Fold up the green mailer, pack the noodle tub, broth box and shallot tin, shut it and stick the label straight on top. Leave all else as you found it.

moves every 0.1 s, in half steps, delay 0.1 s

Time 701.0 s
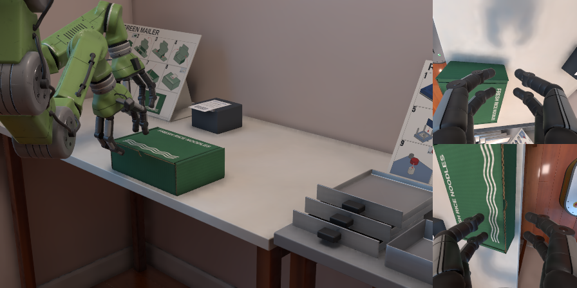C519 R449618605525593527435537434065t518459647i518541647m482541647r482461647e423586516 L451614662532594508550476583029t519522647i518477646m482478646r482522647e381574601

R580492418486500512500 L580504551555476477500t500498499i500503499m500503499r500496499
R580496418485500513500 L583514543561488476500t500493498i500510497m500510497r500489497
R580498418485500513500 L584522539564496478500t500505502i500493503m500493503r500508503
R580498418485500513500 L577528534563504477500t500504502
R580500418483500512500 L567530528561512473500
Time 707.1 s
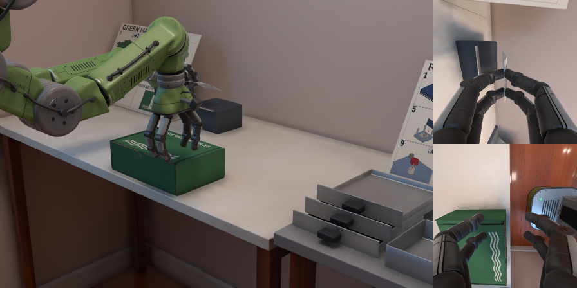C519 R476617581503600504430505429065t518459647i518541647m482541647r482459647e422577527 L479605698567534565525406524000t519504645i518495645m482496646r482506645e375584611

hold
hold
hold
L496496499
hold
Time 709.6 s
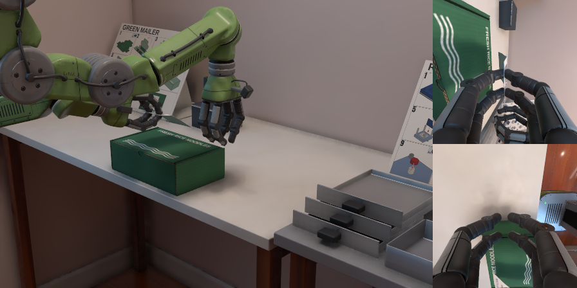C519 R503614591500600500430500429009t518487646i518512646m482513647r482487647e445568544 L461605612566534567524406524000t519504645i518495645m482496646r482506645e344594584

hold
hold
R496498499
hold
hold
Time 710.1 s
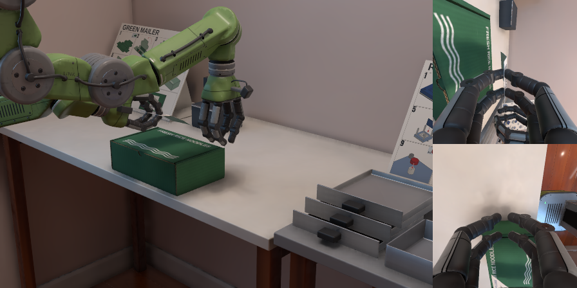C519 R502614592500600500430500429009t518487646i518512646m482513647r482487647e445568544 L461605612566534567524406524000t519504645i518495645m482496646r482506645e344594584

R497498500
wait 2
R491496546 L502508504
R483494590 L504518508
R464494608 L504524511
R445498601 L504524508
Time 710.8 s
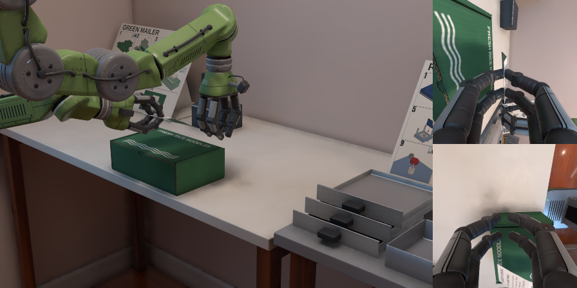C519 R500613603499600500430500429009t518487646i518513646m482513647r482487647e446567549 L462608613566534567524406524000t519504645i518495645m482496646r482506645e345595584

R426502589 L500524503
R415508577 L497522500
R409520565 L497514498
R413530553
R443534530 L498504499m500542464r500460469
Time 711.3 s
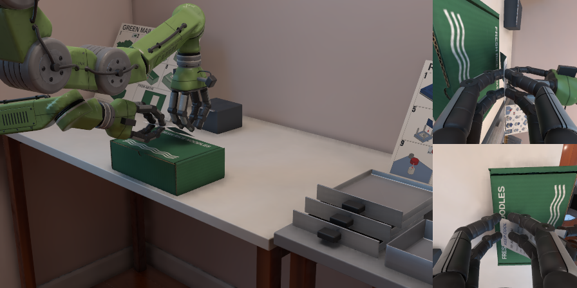C519 R478617626500600500430500429009t518487646i518513646m482513647r482487647e439568561 L462613614566534567524406524000t519504645i518495645m482496646r482506645e345595584

R476530509 L498508499
R496526499 L500510497
R500520497 L500510497
R500516497
R500514497 L498502499t500477486i500533477m500534475r500468479
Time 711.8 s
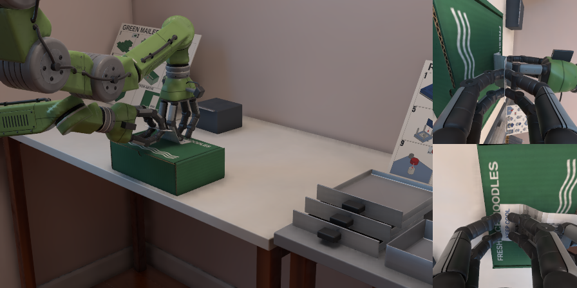C519 R476623628500600500430500429009t518487646i518512646m482513647r482487647e437571561 L462616614566534567524406524000t519504645i518495645m482496645r482506645e345596584

R500512497i500501501 Lt500492496i500513494m500513493r500488494
Lt500501500i500500501m500500501r500501500
L500498500500498500500i500499500m500499500
Ri500502501 L499500502t500501500i500498500m500498500r500501500
Rr500499500 Lt500501499i500498499m500498499r500501499
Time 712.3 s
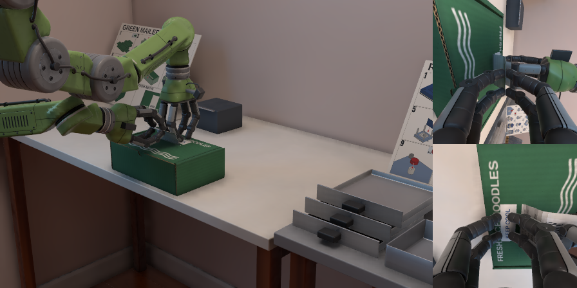C519 R476624628500600501430500429009t518488646i518513646m482513646r482488646e437571561 L462616614566534567524406525000t519507646i518493646m482494646r482508646e345596584

Lt500505500i500494500m500493500r500505500
Ri500501501 Lt500512500i500487500m500485500r500512500
Rt500498500 Li500489501m500483500r500510501
Rt500498501 Lt500507501m500485500r500507501
Rr500498500 Lm500490500r500503501
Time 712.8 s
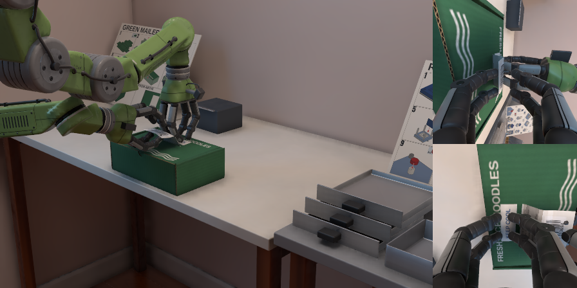C519 R476624628500600501430500429009t518487646i518513646m482513646r482488646e437571561 L462616614566534567524406525022t519519646i518481646m482478646r482518646e345596584

hold
Rt500498501r500498501 Lm500497501
Rr500500501 Lm500499501
Lm500501501
Ri500502501 Lm500503501
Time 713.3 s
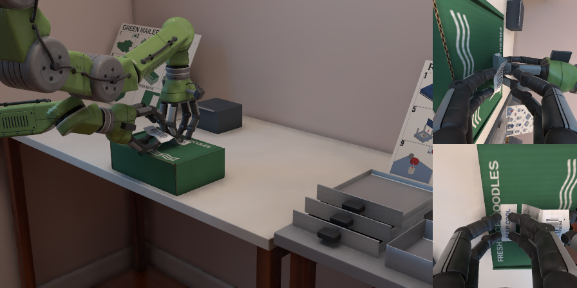C519 R476624628500600501430501429009t518488646i518513646m482513646r482487647e437571561 L462616614565534567524406525024t519520647i518480647m482474646r482519647e345596584

L496498495m500503501
L481498478m500504500
L463498460m500504500
Rt500497501 L453496452
R496508495i500501501 L449488454499500502500t500503500i500498500m500500499r500503500
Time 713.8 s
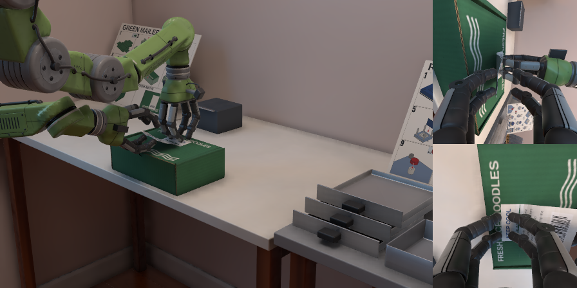C519 R476624628500600501430501429010t518487646i518513647m482513647r482487647e437571561 L455615607566534567524406525024t519520647i518480647m482479647r482519647e340596585

R496496492 L437476471495500506500t500509500i500492500m500493500r500509500
R490486487r500501500 L424466488488500513500t500514500i500487500m500487500r500514500
R471482468 L417462508482500517500i500488500m500488500r500512500
R455488454t500502500i500499500 L416462522480500520500
R460506460t500502499i500499499 L424466541476498525500
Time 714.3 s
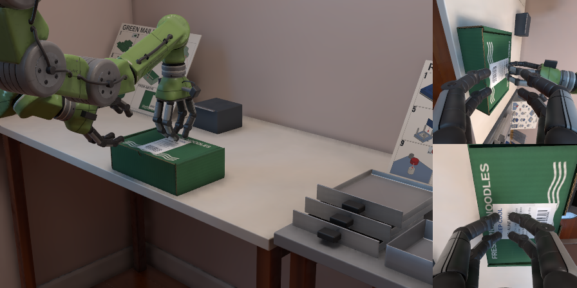C519 R470622622500600501430500429013t518485647i518514647m482513647r482487647e433573555 L437608606561549562535413535051t519534647i518467647m482467647r482533647e326592589

R480518480 L437472558470498530500
R495522494 L452478574469498532500
R501516498 L465482576472498527500
R501510498r500499500 L480488550482500517500
R501508496t500499501
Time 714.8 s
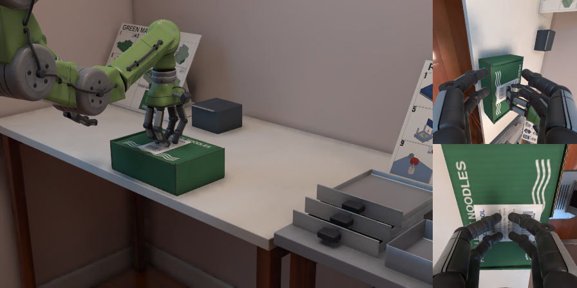C519 R468624620500600501430500429009t518488646i518513646m482514647r482489646e431576553 L425603621547575547552434553052t519534647i518466647m482466647r482534647e325587583

R498496493r500497501
R493482490m500499500 L500500500
R474480471t500499501
R456488452r500501500
R461508458r500501500
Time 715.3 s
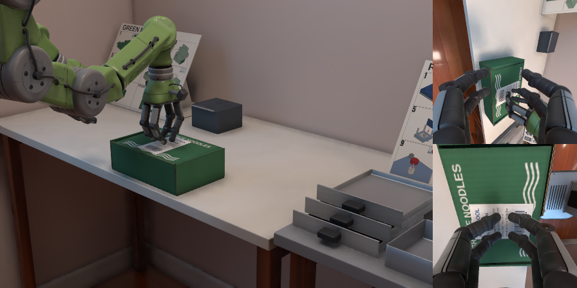C519 R465622616500600500430500429011t518487647i518513646m482513647r482486647e430576551 L425603622546575547553434554052t519534647i518466647m482466647r482534647e326588583

R478520479t500501499
R494522495
R500516500
R501510498r500499500
Rt500498501r500497501
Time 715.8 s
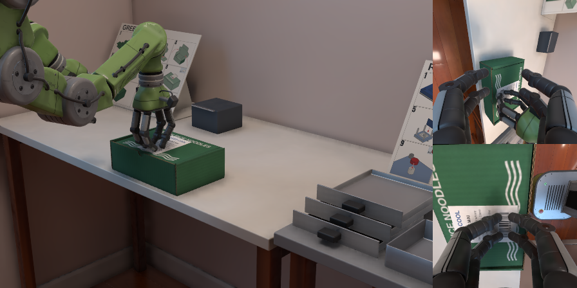C519 R461624612500600501430501429009t518488646i518513646m482513646r482489646e426579545 L424603622546575547553434554052t519534647i518466647m482466647r482534647e326587583

hold
Rm500501500r500497501
Rt500497501
Rr500496501
Rt500497502
Ri500500501r500495502
Rt500496502m500501501 L501500498
Rt500496502 L503500500
Rm500499500
R500510497t500495502
hold
Rr500496502
R502490491t500489502i500506500m500505500r500490501
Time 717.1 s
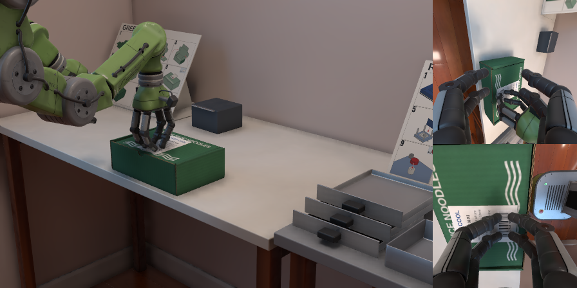C519 R461624612500600501430501429008t518488646i518513647m482513647r482487646e426579545 L425603622546575547553434554052t519534647i518466647m482466647r482534647e326588583

R503456482t500481501i500513500m500511500r500483501
R518434469t500481500i500517500m500516500r500481500
R536436452t500486499i500517500m500518500r500485499
R551450438t500494499r500492499e510460473 Le500502500
R556460432m500507500
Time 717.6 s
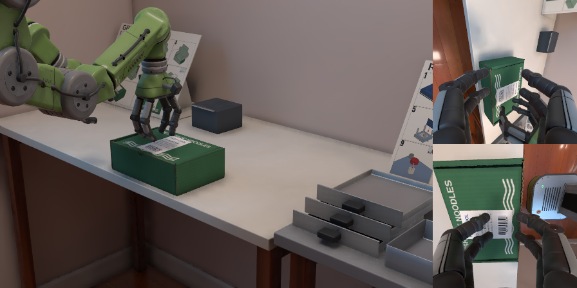C519 R466613605500600501430501429049t518466647i518531647m482530647r482467647e427572541 L425603622546575547553434554052t519534647i518466647m482466647r482534647e326588583

R558468429
R558474429
R557478427
R555484424 L498500499
R541490438
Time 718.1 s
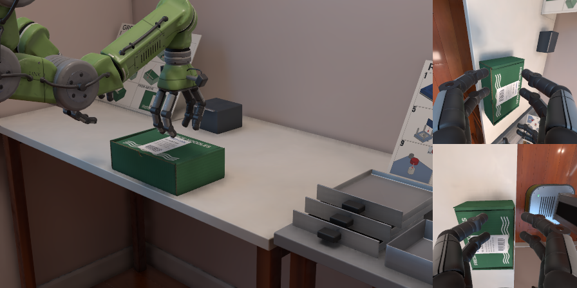C519 R481606586499600501430500429053t518465647i518534647m482534647r482465647e429566533 L425603622546575547553434554052t519534647i518466647m482466647r482534647e326588583

R521494468
hold
hold
hold
hold
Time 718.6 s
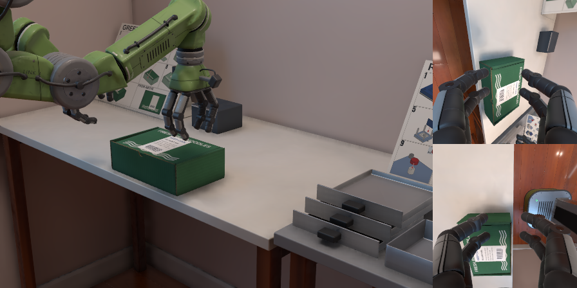C519 R486605580499600500430500429053t518465647i518534647m482534647r482465647e430565532 L425603622546575547553434554052t519534647i518466647m482466647r482534647e326588583

hold
hold
hold
hold
hold
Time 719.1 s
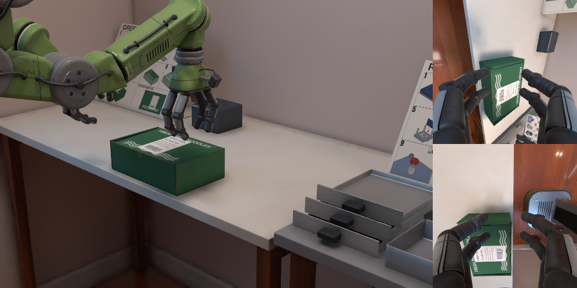C519 R486605580500600500430500429053t518465647i518534647m482534647r482465647e430565532 L425603622546575547553434554052t519534647i518466647m482466647r482534647e326588583

hold
hold
hold
hold
hold
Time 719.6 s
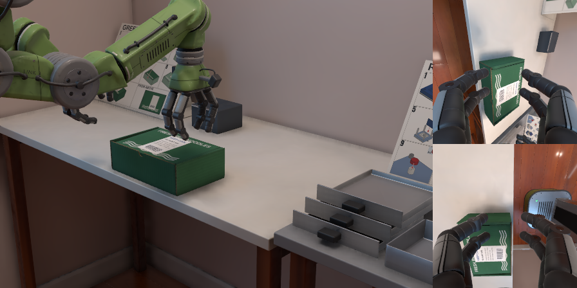C519 R486605580500600500430500429053t518465647i518534647m482534647r482465647e430565532 L425603622546575547553434554052t519534647i518466647m482466647r482534647e326588583

done
